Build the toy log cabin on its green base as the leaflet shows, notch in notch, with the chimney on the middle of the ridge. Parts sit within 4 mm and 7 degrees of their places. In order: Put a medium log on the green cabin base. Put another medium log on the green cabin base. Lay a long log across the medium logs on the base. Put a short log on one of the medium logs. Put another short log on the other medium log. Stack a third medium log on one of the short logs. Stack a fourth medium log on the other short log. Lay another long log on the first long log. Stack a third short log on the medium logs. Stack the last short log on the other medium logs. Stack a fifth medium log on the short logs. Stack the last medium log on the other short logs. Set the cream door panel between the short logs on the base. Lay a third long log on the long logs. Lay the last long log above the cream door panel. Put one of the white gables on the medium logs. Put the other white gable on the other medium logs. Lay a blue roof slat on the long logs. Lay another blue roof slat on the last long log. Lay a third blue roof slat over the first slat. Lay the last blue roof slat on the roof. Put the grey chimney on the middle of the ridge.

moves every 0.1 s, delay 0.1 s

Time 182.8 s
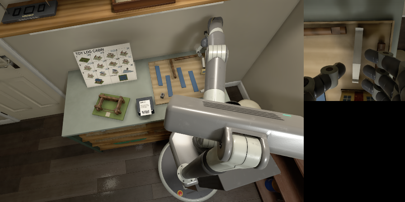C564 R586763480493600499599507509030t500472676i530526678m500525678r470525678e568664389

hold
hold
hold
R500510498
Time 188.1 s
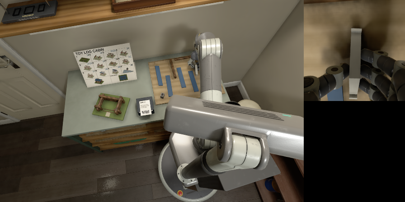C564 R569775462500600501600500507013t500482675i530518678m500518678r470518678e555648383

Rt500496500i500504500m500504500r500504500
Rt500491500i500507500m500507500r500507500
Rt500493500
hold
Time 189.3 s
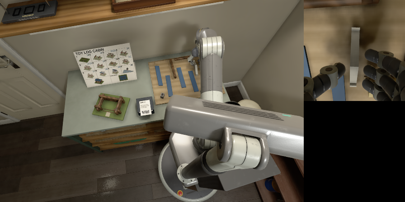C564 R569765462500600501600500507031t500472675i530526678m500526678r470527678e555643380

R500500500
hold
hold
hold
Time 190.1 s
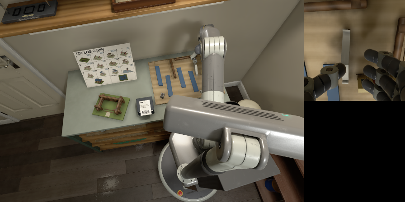C564 R577760465500600501600500508028t500474675i530524678m500525677r470526677e557643380

R555507520499497501500t500500501i500499500m500498500r500498500
R545513516500498501500t500503500i500498500
R526518508t500498502i500501501m500500501r500500501
R510520503t500503500i500498500m500499500r500499500
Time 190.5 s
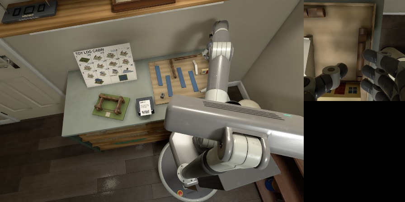C564 R599764473499600499599501512024t500476675i530523678m500523677r470524677e570657386

R502513502501499499500t500498501i500501500m500500501r500500501
hold
Ri500501500
hold
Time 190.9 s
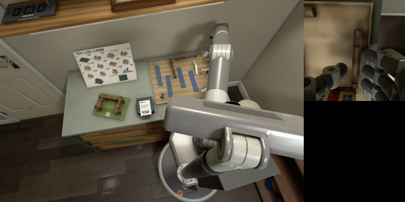C564 R600769474500600500599500513025t500476676i530523678m500524678r470524678e572661388

R500501500
R500507500
R499514499
R499517500
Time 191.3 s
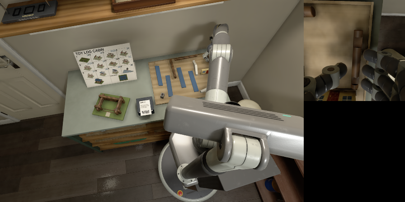C564 R600771474500600500599500513025t500475676i530523678m500524678r470524679e572662388

R500515500
R499509500
R496502499
R493500499
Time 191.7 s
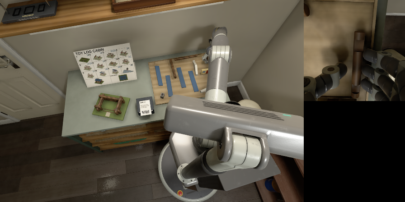C564 R599776474500600500599500513025t500475676i530523678m500524678r470524679e572665389

R492500499
R494500499
R496499499
R499500500
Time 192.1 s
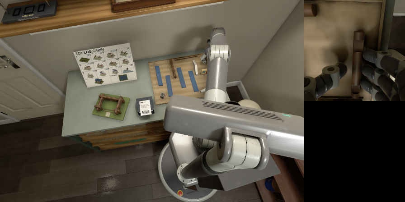C564 R596776473500600500599500513025t500475676i530523678m500524678r470524679e570664389

R502502501
R503504500
R502504500
R501502500
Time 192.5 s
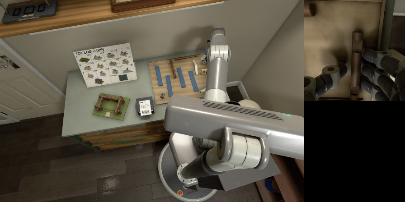C564 R597777474500600500599500513025t500475676i530523678m500524678r470524679e571664389

hold
Rt500504500i500496500m500495500r500495500
Rt500505500i500495500m500494500r500494500
Rt500505500i500495500m500494500r500494500
Rt500501500i500499500m500499500r500498500
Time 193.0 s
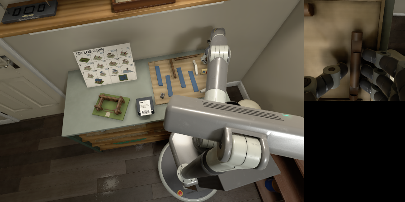C564 R597777474500600500599500513020t500477676i530521678m500520679r470521679e571665389

Rt500504499i500498500m500497499r500497499
Rt500508497i500497499m500496498r500496498
Rt500510496i500495498m500494498r500495498
Rm500495498
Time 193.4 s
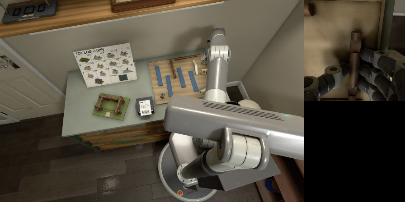C564 R597778474500600500599500513015t500480676i530518678m500518678r470518678e571665389

Rr500495499
Rm500495498
hold
R500497500
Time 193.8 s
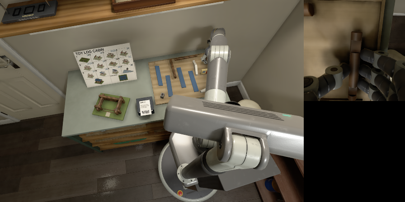C564 R597778474500600500599500513014t500481675i530518677m500517678r470517678e571665389

R499483500500499500500
R496466498500497500500
R483454493500492499500
R468452487500487499500
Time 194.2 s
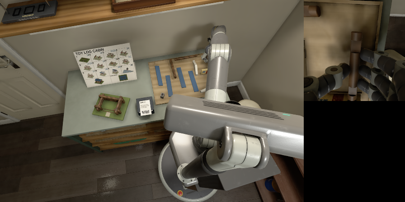C564 R597770473500600500599500515014t500481675i530518677m500517678r470517678e570660387

R452464482500483499500e478455479
R442478478500482498500e475461479
R438490476499481498500
R436496475500479498500
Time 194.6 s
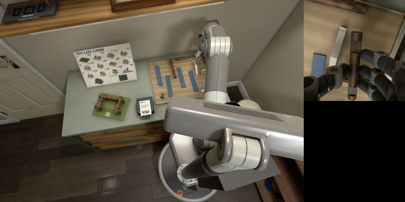C564 R581755467502600502594498534014t500481675i530518677m500517678r470517678e560640378

R436499475500478498500
R437500475500477499500
R437500475501476499500
R438500475501476499500
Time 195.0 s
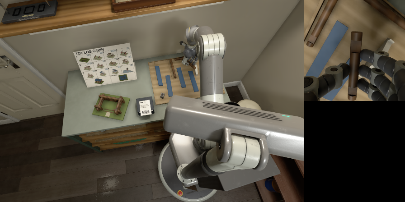C564 R549753454504600504575494566013t500481675i530518677m500517678r470517678e549629369

R436499474501475499500
R437500475501474499500
R438500475501474499500
R438500475502474500500
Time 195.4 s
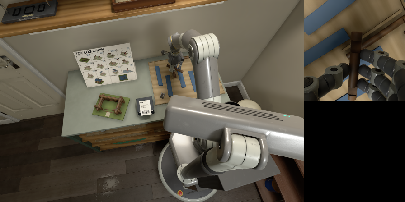C564 R525753443504600508548491587013t500481675i530518677m500517678r470517678e539623362

R438500475502474500500
R438500475502474500500
R437500475502473501500e485499494
R438500475502473501500e486501496
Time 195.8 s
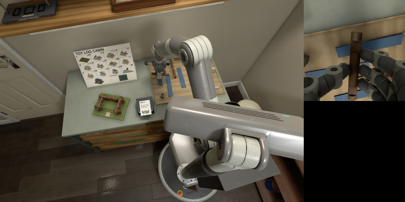C564 R493753430500599512504488599013t500481675i530518677m500517678r470517678e530621356

R439500475502474501500e484503497
R438500475502474501500e483505498
R438500475502474501500e482507499
R438500476502475502500e481509500
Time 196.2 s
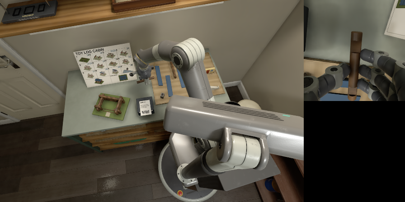C564 R465753419494599514463484592013t500481675i530518677m500517678r470517678e523622355

R438500476502476502500e481511501
R438499476502476502500
R438500476501477502500
R438500475501478502500
